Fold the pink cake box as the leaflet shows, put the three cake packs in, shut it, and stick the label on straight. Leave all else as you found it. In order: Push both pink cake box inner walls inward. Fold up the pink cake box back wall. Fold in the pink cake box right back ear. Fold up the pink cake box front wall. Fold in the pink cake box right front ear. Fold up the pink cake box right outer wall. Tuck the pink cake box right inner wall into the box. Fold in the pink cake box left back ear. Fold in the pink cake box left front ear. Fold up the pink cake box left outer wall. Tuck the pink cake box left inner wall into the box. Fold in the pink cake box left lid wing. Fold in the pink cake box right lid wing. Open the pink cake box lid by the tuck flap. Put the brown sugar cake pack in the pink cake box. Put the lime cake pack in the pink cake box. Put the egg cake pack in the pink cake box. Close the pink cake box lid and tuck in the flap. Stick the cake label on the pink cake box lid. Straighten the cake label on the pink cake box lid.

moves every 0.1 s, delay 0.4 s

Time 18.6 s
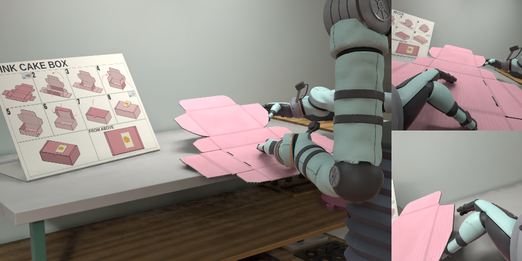C512 R545588702417535456454501589081t511490603i518589604m504590605e652562659 L557598632541547578583516447080t510511603i518411604m508407604e572581513

Rt507498500 Lm489508502
Rt507498500 L502504500
Rt508498500 Lm488508502
R500498499t508497499 Lm488508502
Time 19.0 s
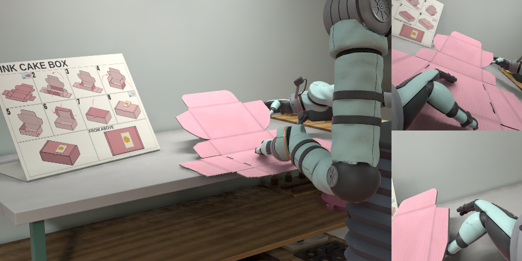C512 R545586702420537453452506588081t509491603i518589604m504590605e653560662 L556597633550541577586490450080t512511603i519411604m509408604e571581516

Lm487509502
Rt507497499 Lm487509502
Lm486510502
hold
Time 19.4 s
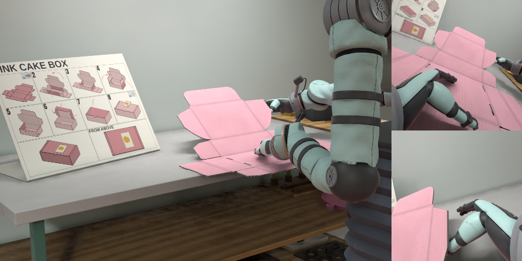C512 R545586702420537453452506587081t511490603i518589604m504590605e653559662 L556597633550540577586488450080t512511603i518411604m509409604e571581516

Lm486510502
Rt506498499
hold
R501494494497497496500t505498499 Lm487511501
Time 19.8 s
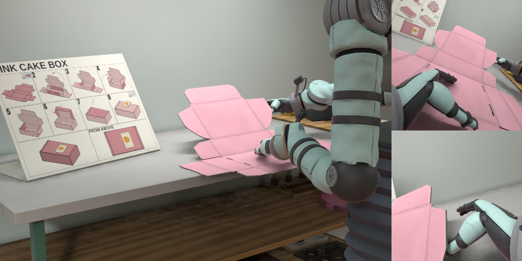C512 R545585702420537453452506587081t514489603i518589604m504590605e653559662 L556597633550540577586488450080t512511603i518411604m508409605e571581516

R504488487494494491500t504499499 Lm486511501
R506488481491493488500
R505491478489493487500t502499499 Lm486511501
R504496475489495488500t500498499 Lm486511501
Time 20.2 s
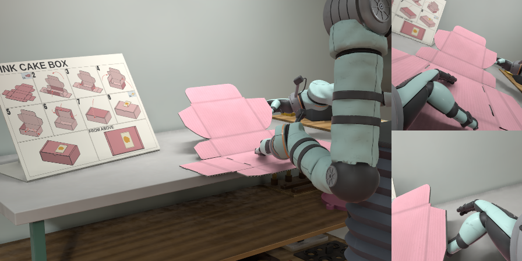C512 R545585702420537453452506587081t514489603i518589604m504590605e653559662 L556596633550540577586489450080t512511603i518411604m507409605e571581516

R503501471488497489500t503497499 Lm485512501
R502506470490498491500t499497499
R502510470495499494500t501496498
R502513475502499500500t496497498 Lm485512500
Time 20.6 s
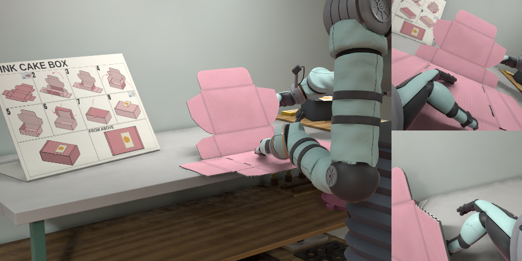C512 R548582694432543441446525580081t516491603i518589604m504590605e656554668 L556596633550540577586489450080t512511603i518411604m506410605e571581516

R502514482510499505500t498496498 Lm484512500
R503511487515499506500t494497498
R503505490516499505500
R503500491517498503500t499497499
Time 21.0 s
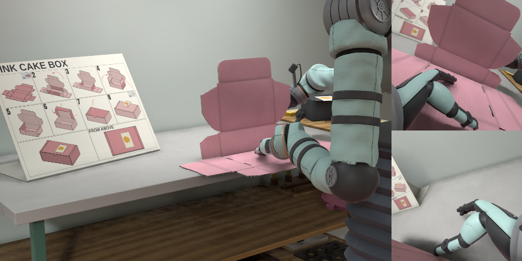C512 R549585681439543433449543574081t518491603i518589604m504590605e658554669 L556596633550539577586489450080t512511603i518411604m505410605e571581516

R503499492518498501500t498502501 Lm484512501
R502499492518499500500t495505502
R502499491519499499500t496507503
R502500489519500497500t494509503
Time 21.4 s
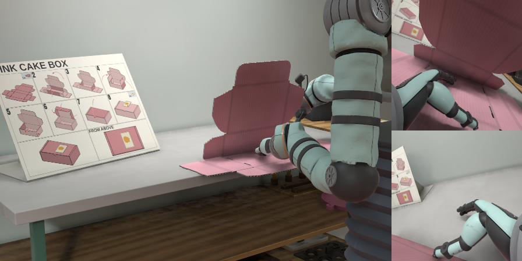C512 R550589675437550441445524580081t518487600i518589604m504590605e662559665 L556596633550539577586489450080t512511603i518411604m505411605e571581516

R502502488518500496500t496508503
R501503492512501497500t495508503
R499503497506501499500t497508502 Lm484513500
Rt495508502
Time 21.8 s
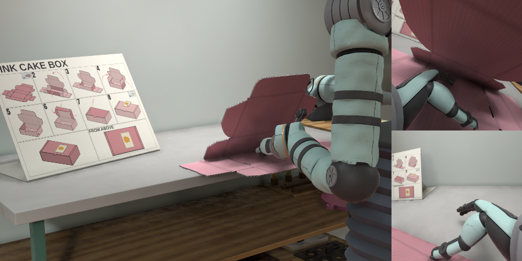C512 R552588671439564454442503582081t521486600i518589604m504590605e665563662 L556596633550539577586489450080t512511603i518411604m504410605e571581516

R498502501t497507502
R498502505496501501500t495507502
R497502511489501503500t497507502
R497502515485501503500t495507502
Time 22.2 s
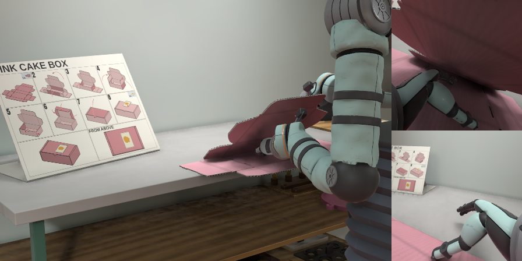C512 R553589668442574466442493581081t519486600i518589604m504590605e665566659 L556596633550539577586489450080t512511603i518411604m504410605e571582516

R498503516484501502500t497507502
R498504515484501501500t494506502
R499505515484502500500t495506502
R498506518485502503500
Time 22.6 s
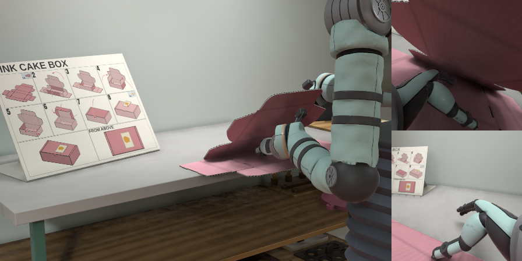C512 R552589669441569459442499582081t519487601i518589604m504590605e665564660 L556596633550539577586489450080t512511603i518411604m504410605e571582516

R496506522487502506500t493504501
R502507527494502510500
R511508531501502514500
R519504527506502516500t496498501
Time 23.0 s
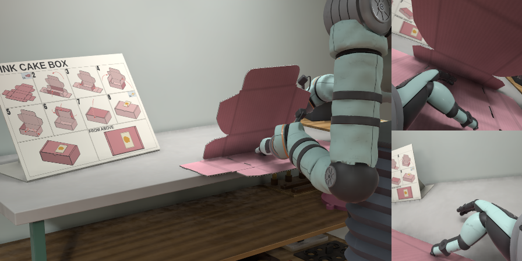C512 R551589674439557445444518581081t523489601i518589604m504590605e663560665 L556596633550539577586489450080t512511603i518411604m504411605e571582516

R526503518508502515500t495497501 Lm484511501
R525498501507502512500t497497501
R520492483506501509500t497498500
R511490473504500506500t501497499 Lm483511501
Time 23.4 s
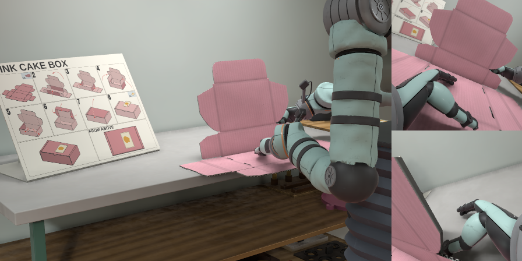C512 R552592685431539439443521579081t516493602i518589604m504590605e662560664 L556596633550539577586489450080t512511603i518411604m504411605e571582516

R501491468t501495499
R489493470t503495499
R480496474
R473499481t502497499 Lm483511500
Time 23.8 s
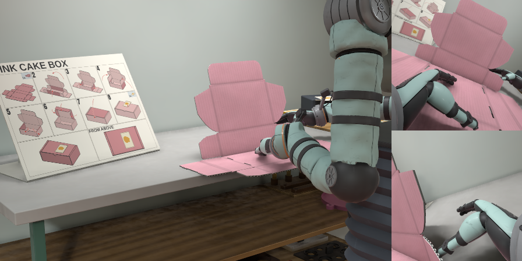C512 R561592688423533445443504582081t512492604i518589604m504590605e672569656 L556596633550539577586489450080t512511603i518411604m504411605e571581516

R469502490
R478503496t501500500
R491501499
R499499500t500502501 Lm483510499
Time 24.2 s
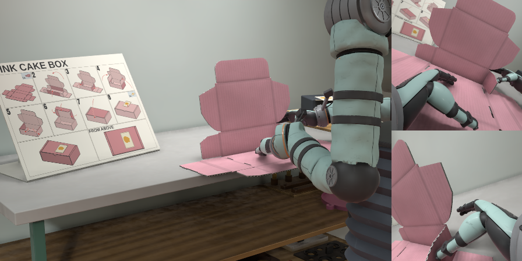C512 R558589674422531445442500582081t512489603i518589604m504590605e674570654 L556596633550539577586489450080t512511603i518411604m504411606e571581516

Rt500502501
Rt499503501
Lm483510500
R515497503501501499500t499503501
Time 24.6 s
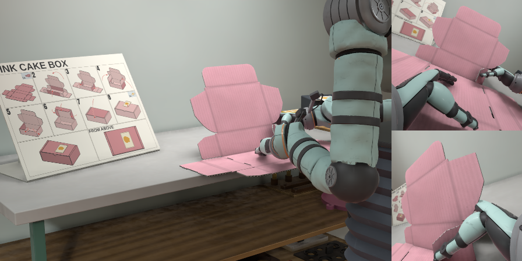C512 R549590671422531445442500582081t514487602i518589604m504590605e666570654 L556596633550539577586489450080t512511603i518411604m504411606e571582516

R537495507502502498500
R547496508505501496500t499502500 L502507499495501497500
R546498508509498494500 L501506499494502498500t500496501i500501500m487509500
R540501501513496495500t500499500 L499504499493504499500t500488501i500506501m496509500
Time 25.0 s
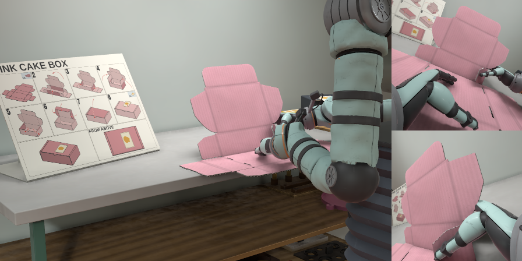C512 R549590671422531445442500582081t514488603i518589604m504590605e666570654 L556596633550539577586489450080t512511603i518411604m504411605e571582516

R533501493516494497500 L497503498491505500500t500483501i500512501m499513500e479498502
R529500487517493498500 L496501498491505501500t500485501i500514501m500513501
R528500484517493498500 L496497498492505502500t500487500i500512500m498513501
R527500483517492499500 L497495498492506503500t500487500i500511500m498513500
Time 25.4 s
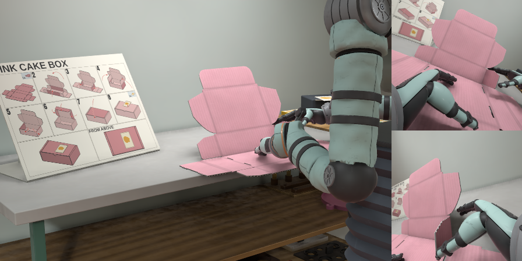C512 R567589675424540449443497582081t513491603i518589604m504590605e683569654 L556596633551541576585490449080t513510603i518411604m503411605e570581516

R526500484517492499500 L496494499493506503500t500488500i500511500m499512500
R525501484516492499500 L496493500494506504500t500495500i500511500m500512500
R524501484516492498500 L496494501494506504500t500497500i500505500m500511500
R523500485516491497500 L496495501494506504500t500498500i500505500m500505500
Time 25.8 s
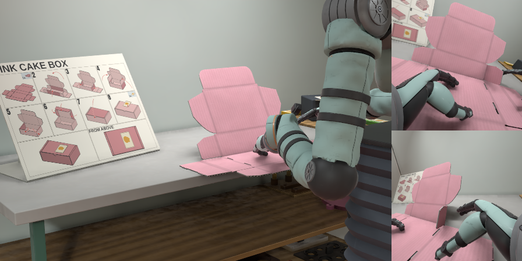C512 R581590670430556455436479574081t513489603i518589604m504590605e697566653 L554596633554551567582488443056t513493605i518426606m505422605e561581517

R521500485515491497500 L496495502495505505500t500500499m500500499
R520500485515491496500 L497495503496505505500t501492498i500508498m500502499
R518500486515490495500 L497496503496506505500t500499500i500501500m500502500
R517500486514490494500 L497496504496506505500t500494499i500504499m500503500
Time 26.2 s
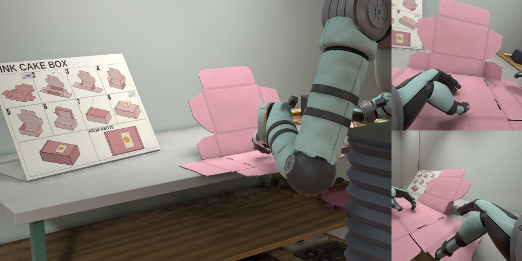C512 R593591664437568463427464558081t513489603i518589604m504590605e708561652 L552594633556560556577487437033t513483605i518438606m504437605e552579520

R516500486513490494500 L497497504496505505500t500503501i500497501m500499501
R514500487513489493500 L498498505497504505500t500502500m500500501
R512500487513489492500 L498498506497504505500t500503501
R511499487512489491500 L499498507497505505500m500501500
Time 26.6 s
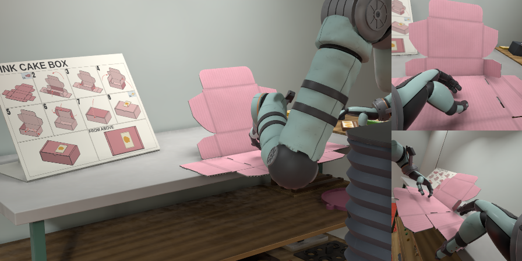C512 R602592658446580473418457537081t513489603i518589604m504590605e716554653 L551593634556568547572488432025t513479603i518443605m504439605e544577524

R510499488511490491500 L499498507498505505500
R508499488511490490500 L498499507498504505500
R506498488511489490500 L499499507498504505500
R505499487511489490500 L500499507499504505500
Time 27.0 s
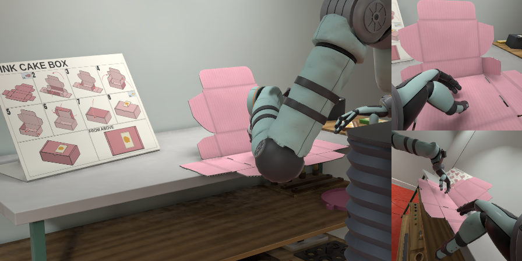C512 R609593653459590483409461515081t513489603i518589604m504590605e719548655 L549592637553575539568490427028t513481604i518441606m504440606e539575529

R505499487512490490500 L499500508499504505500
R504500487512490491500 L499500508499504504500
R502501486512490492500 L499500507498504504500
R500503485514490494500 L499500506498503504500
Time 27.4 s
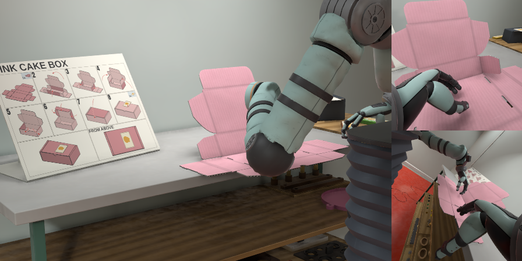C512 R613593648475597494404474494081t513489603i518589604m504590605e718545658 L549593640550580533563493423028t513481604i518441606m504440606e536574535

R499505485515490496500 L499500506499503503500
R496508485515490499500 L500501506500502503500
R493511484515490502500 L500501504500501502500
R492514485514491505500 L499501503500501501500
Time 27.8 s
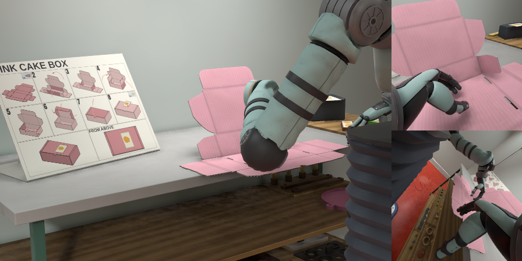C512 R615594643488599510404491475081t513489603i518589604m504590605e713547661 L548593644546584528559495419028t513481604i518441606m504440606e533572540

R490516487514492508500 L499502502
R488516487514493509500 L500503502
R487516487514493509500 L500503502
R483515490514493508500 L500503502
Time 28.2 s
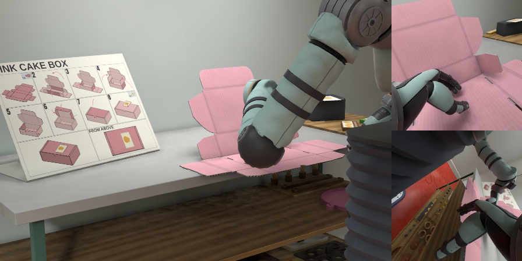C512 R613597638488595529408500461081t513489603i518589604m504590605e708555658 L548594646543586526557497418028t513481604i518441606m504440605e533572543

R478513493512493508500 L500505501
R474508498508496506500 L499506500
R472500504 L500508499
R478486507499500499500 L500508499m499498501
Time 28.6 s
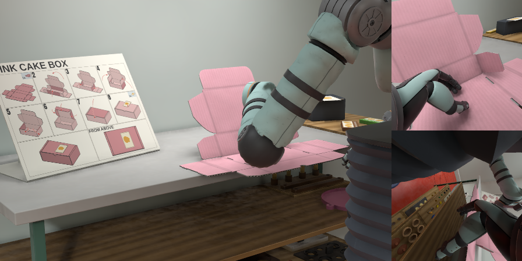C512 R607606633471583548414499449081t513489603i518589604m504590605e708564648 L547596648543587526556497417028t513481604i518441606m504440606e533572544

R489472506496499497500
R494467507492500495500m499500500
R493469509488501492500 Lm498496504
R491474511485501490500 L500508498
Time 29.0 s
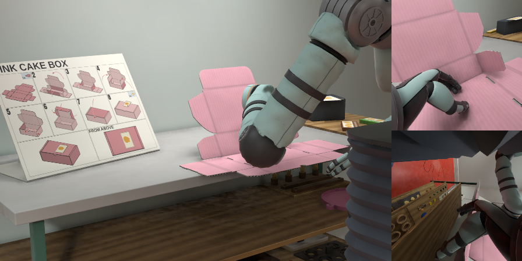C512 R595609632462573556417500444081t513489603i518589604m504590605e699570645 L547597648543586527556498417027t513481604i518441606m504442604e533572544

R490478514484501489500 Lt499501500m498496504
R489483516484501489500
R488486517484501489500m496501499 Lm497495504
R486489519484501489500m495501499 Lm497494505
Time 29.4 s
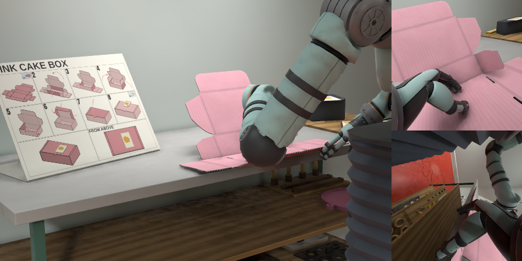C512 R592597635467582547418500443081t513489603i518589604m507589605e691566655 L547597648542586527556498417026t513480604i518441606m505441603e533572544

R485492521484501489500
R483498524486502491500m495501500 Lm497493505
R481506527489502493500m494501500 Lm497492505
R486507520493502496500m494501500 Lm497493504
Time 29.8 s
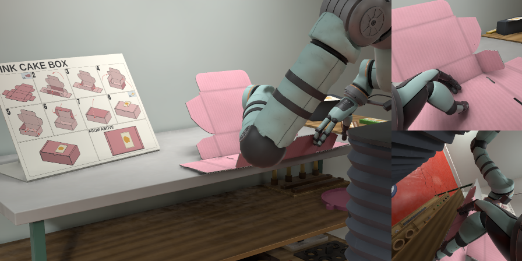C512 R589591640482595527418500443081t513489603i518589604m506589605e682555668 L547597649542586527556499417027t513481604i518441606m504443603e533572544

Rm494501500 Lm497493504
R498500504m494500500 Lm497492504
L501509498
Lm497492504
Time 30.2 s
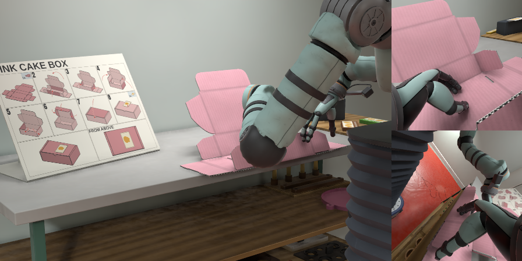C512 R582591649495600506418500443081t513489603i518589604m505589605e673548675 L547597649542587527556499417027t513481604i518441606m504442605e533572544

R505495498505501498500m494499501
R514488491512501497500
R518491485515501500500m496498501 Lm497492504
R519500480515501506500m497497501 Lm497491504
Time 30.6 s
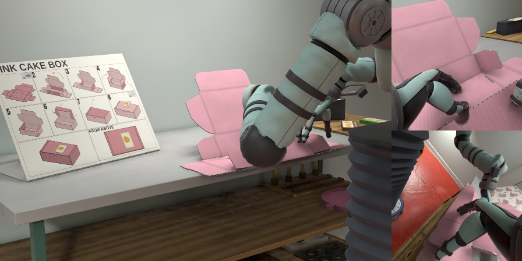C512 R581591651496600504418499443081t513489603i518589604m504590605e672548675 L547597648542587527556499417028t513481604i518441606m503441605e533572544

R523506488513501507500m499498500 Lm497490504
R529510502509501503500m502499500
R528507518504501500500m501499500
R523501530500501497500m503500500 Lm497490504
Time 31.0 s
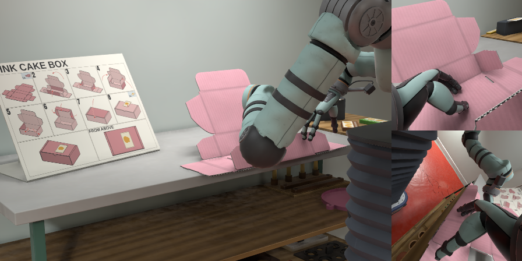C512 R586589647497598519418508443081t513489603i518589604m499591605e674546676 L547597649542586527556499417027t513481604i518441606m504442605e533572544

R508496533497500496500m502500500
R489491530494500497500m503500500
R475489521492500496500m502500500 Lm497490504
R468490511491500494500
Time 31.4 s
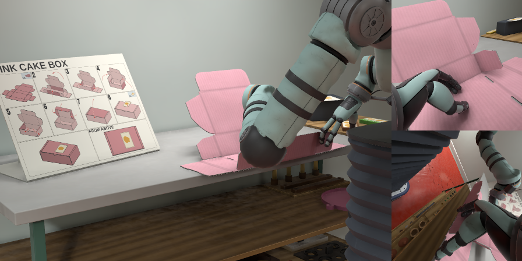C512 R596592646491594532417511446081t513489603i518589604m499589605e687547673 L547597648542586527556499417028t513481604i518441606m503441605e533572544

R466492500490500493500 Lm497489504
R467495489489501492500m500501499e458501502
R472499481491501493500
R477502476494500496500
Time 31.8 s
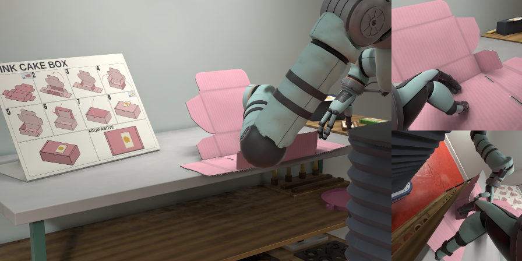C512 R595589660496597524418511444081t513489603i518589604m504589606e685539678 L547597648542587527556499417028t513481604i518441606m503441605e533572544

R486502482497500498500m499501500 Lm497488504
R495500493
R508501509505500503500
R520502524512500506500i500502499 Lm497488504
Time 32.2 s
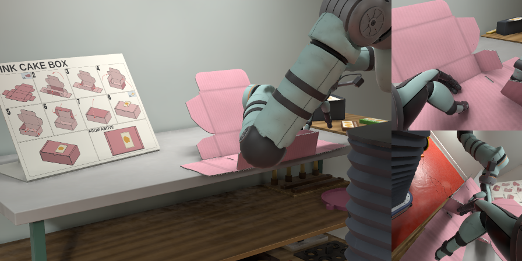C512 R582588656508599509419512443081t513489603i518589604m504589605e667539679 L547597649542587527556499417028t513481604i518441606m503441605e533572544

R527502522515501507500
R530504510516501508500i500501500 Lm497487504
R530505498516501508500
R529505490516501508500
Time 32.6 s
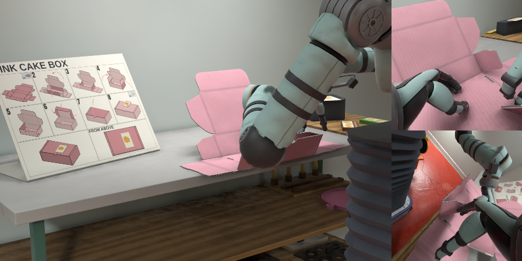C512 R580589653508599510419512443081t513489603i518589604m504590605e665539679 L547597648542586527556499417028t513481604i518441606m503441605e533572544

R528507487516501508500
R527509486516501508500i500499500
R523514486516501508500
R518521489515501509500
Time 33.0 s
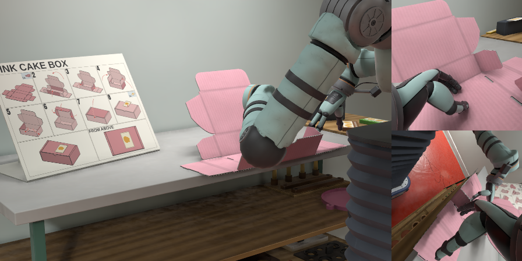C512 R592590659496594533416515448081t513489603i518590604m503590605e682541678 L547597648542587527556499417028t513481604i518441606m503441605e533572544

R508526496514500509500 Lm497487504
R497529504512500507500
R489519512508500505500
R485502518503499503500
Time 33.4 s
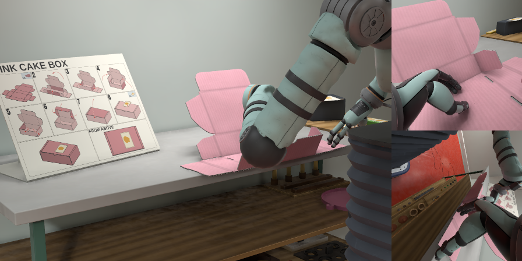C512 R603594654487584553414516452081t513489603i518589604m503590605e696550669 L547597648542587527556499417028t513481604i518441606m503440605e533572544

R487487516499497502500
R491476509496494504500
R490477505491492504500
R487485505487492502500 Lm497489504
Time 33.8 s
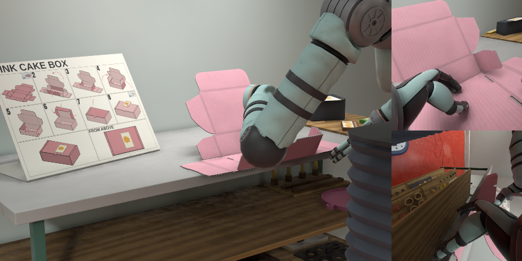C512 R604605655477570568411514456081t513489603i518589604m503590605e702558660 L547597648542587527556499417028t513481604i518441606m503440605e533572544

R485491506484493500500m497501500 Lm497490504
R484495506482494498500 Lm497492504
R484496506482496497500m496502500 Lm497493504
R484496504482496497500 Lm497494504
